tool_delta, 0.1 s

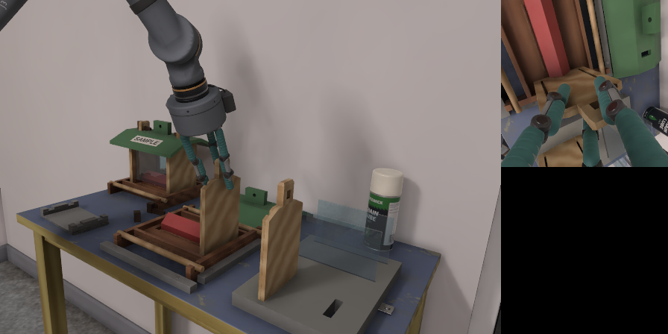R -57 234 763, 24 91 33, 4 -35 94, 39. Base. Camera 385, 1 26 97, 100 -5 0

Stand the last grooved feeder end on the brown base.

R500502494 B500500500
